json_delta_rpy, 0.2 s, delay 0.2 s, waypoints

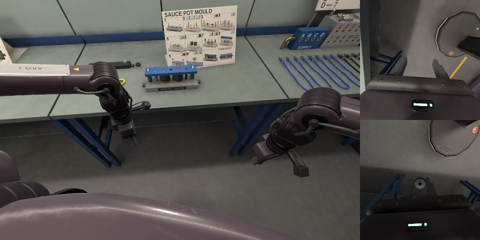R 384 -222 902, 0 0 -100, -49 87 0, 28. L 389 274 889, 0 0 -100, -85 -53 0, 68. Base. Camera 127 16 1430, 57 13 -81, 21 -98 0

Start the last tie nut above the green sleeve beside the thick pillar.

{"right": {"position": {"x": 0.0, "y": 0.0, "z": 30.0}, "rotation": {"roll": 0.0, "pitch": 0.0, "yaw": 0.4}, "grip": 0.17}, "left": {"position": {"x": 0.0, "y": 0.0, "z": 30.0}, "rotation": {"roll": 0.0, "pitch": -0.1, "yaw": -0.4}}, "base": {"forward": -0.3, "left": -0.2, "turn_left": 0.0}}
